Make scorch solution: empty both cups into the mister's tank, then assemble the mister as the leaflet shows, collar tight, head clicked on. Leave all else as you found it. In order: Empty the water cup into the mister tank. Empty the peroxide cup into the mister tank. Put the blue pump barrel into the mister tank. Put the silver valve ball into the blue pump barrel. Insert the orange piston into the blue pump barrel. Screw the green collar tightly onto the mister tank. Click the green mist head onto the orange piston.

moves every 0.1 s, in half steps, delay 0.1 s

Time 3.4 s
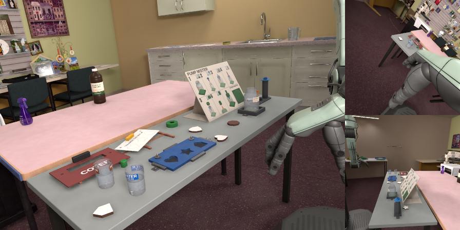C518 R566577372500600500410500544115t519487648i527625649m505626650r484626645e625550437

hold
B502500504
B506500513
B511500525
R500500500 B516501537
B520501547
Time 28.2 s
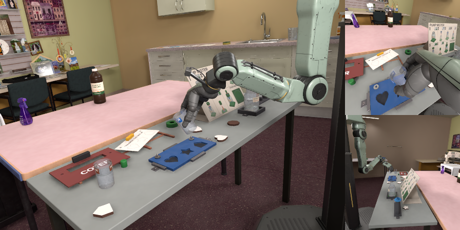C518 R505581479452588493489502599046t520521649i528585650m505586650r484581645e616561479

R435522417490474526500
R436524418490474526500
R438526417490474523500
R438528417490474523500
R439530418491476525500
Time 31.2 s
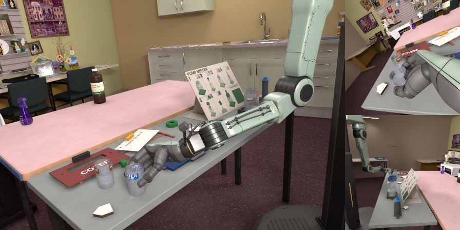C518 R466604425433550446437501578051t521518649i528588650m505589650r484583645e600559471

Rt499500500r500510500
Rt499502500
Rt500503500
Rt500502500
hold
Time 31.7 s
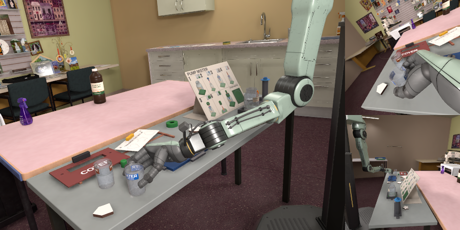C518 R466604425433550446437501578059t520516649i528595650m505595650r484595645e600559471

hold
hold
hold
hold
R509492505t500497500i500503500m500503500r500503500
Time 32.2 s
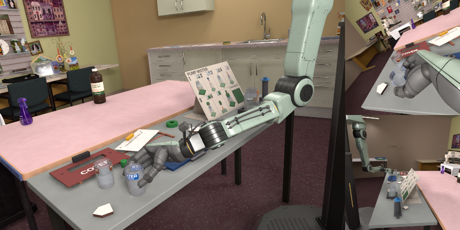C518 R466604425433550446437501578058t520518649i528595650m505595650r484595645e600559471

R518484513t500494500i500506500m500506500r500507500
R525474520t500491500i500508500m500508500r500509500
R528466525501502499500
R523456529505506494500
R511450526507508490500t500501500i500499500m500499500r500499500
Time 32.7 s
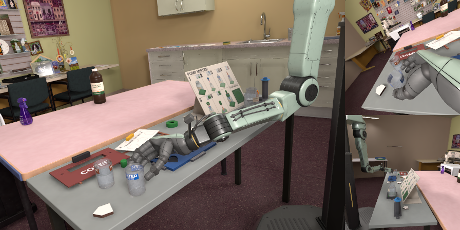C518 R470599429433551446438501578072t520511649i528602650m505602650r484603645e607560475

R487450523509512487500
R462454525512518481500
R438466524514520478500
R422478521514518478500
R423492519512518481500
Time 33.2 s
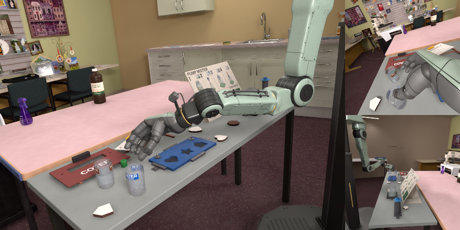C518 R467587437435563459447501585072t520510649i528602650m505602650r484603645e598559471

R433500518509516484500
R451508510508510488500
R466510505507506493500
R482510502
R494506500
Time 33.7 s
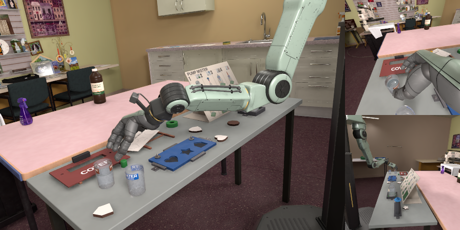C518 R449588442441576474459500591072t520511649i528602650m505602650r484603645e577552463

R500504500
R500500500
hold
hold
hold
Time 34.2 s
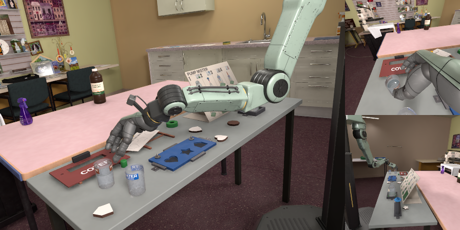C518 R448589442441577474460500592072t520511649i528602650m505602650r484603645e577551463

hold
hold
hold
hold
hold
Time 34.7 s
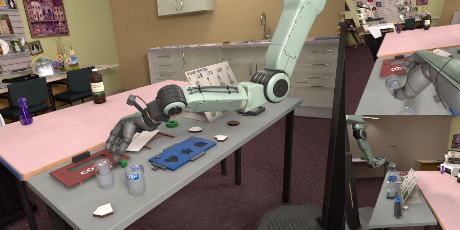C518 R448589442441577474460500592072t520511649i528602650m505602650r484603645e577551463

hold
hold
hold
hold
hold
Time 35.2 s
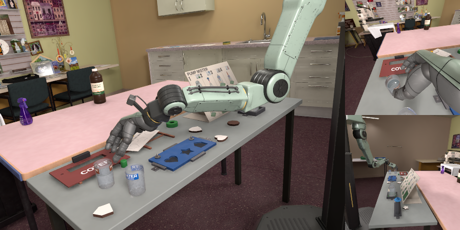C518 R448589442441577474460500592072t520511649i528602650m505602650r484603645e577551463

hold
hold
hold
hold
hold
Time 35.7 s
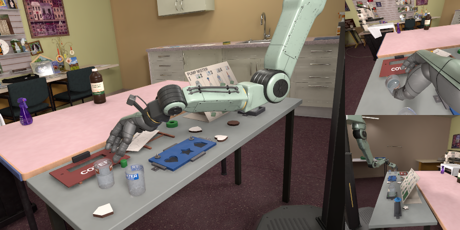C518 R448589442441577474460500592072t520511649i528602650m505602650r484603645e577551463

hold
hold
hold
hold
hold
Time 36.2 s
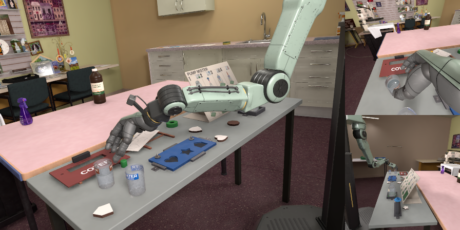C518 R448589442441577474460500592072t520511649i528602650m505602650r484603645e577551463

hold
hold
R494508497
R490518493
R484530491
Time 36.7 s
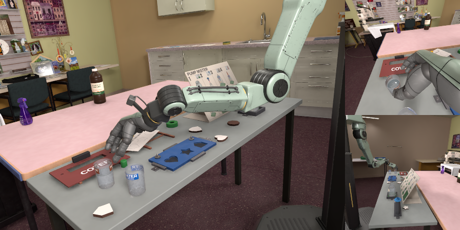C518 R448589442441577474460500592072t520511649i528602650m505602650r484603645e576551463

R478536488
R475536488
R477536490
R480530493
R484524494
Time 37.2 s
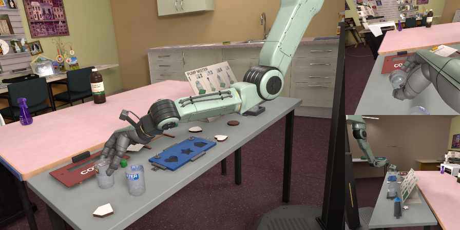C518 R442599439441577474460500592072t520511649i528602650m505602650r484603645e570548460

R490516496
R494510497
hold
hold
Rt500501500m500498500r500498500
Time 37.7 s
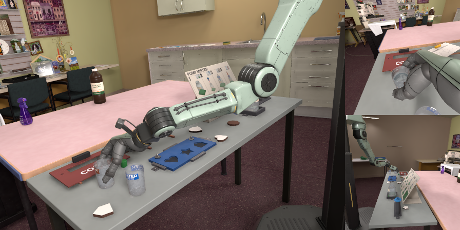C518 R439603438441577474460500592072t520511649i528602650m505602650r484603645e566545458

R500500500t500505500i500496500m500495500r500495500
Rm500495500r500495500
Rt500505500m500495500r500495500
Rt500504500i500496500m500494500r500495500
Rt500504500i500495500m500494500r500495500
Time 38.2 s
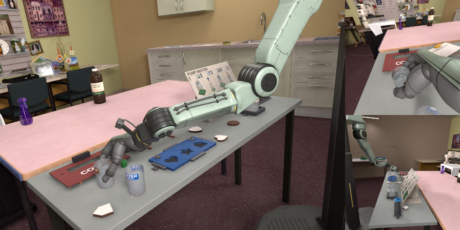C518 R439603437441577474460500592063t520515649i528598650m505596650r484597645e566545458

Rt500504500i500495500m500494500r500495500
Rt500504500i500494500m500494500r500495500
Rt500504500i500494500m500494500r500495500
Rt500499500i500493500m500494500r500495500
Ri500493500m500500499r500495500
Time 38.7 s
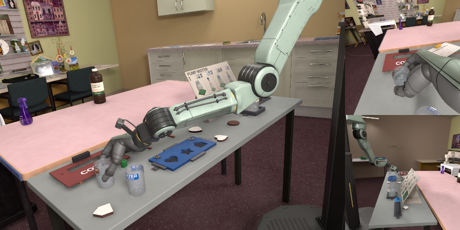C518 R439603437441577474460500592050t520520649i528590650m505587650r484589645e566545458

Ri500493499r500495500
Rt500502499i500498499m500498499r500495500
Rt500508499i500496499m500496500r500494500
Rt501515498i499493498m500495499
Rt501518498i499490498m500495499
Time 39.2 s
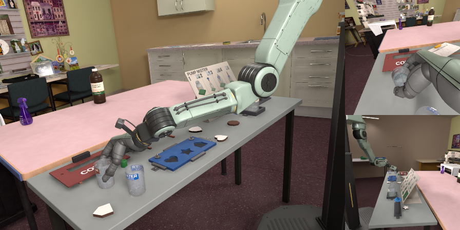C518 R439603438441577474460500592048t520518648i528585650m505585650r484581645e566545458

hold
Rm501494499
hold
hold
hold
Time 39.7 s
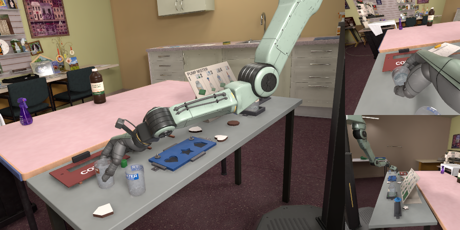C518 R439603437441577474460500592046t520520649i527584650m505585650r484579645e566545458

hold
R503494503500502500500
R509486505
R518478513500504500500
R524474524500506500500
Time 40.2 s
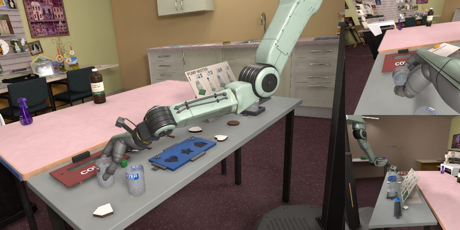C518 R440602438441577475461500592046t520520649i527584650m505585650r484579645e567546459

R534468537500510500500
R542466546500512500500
R550466556500514500500
R556466564500516500500
R559466569500516500500
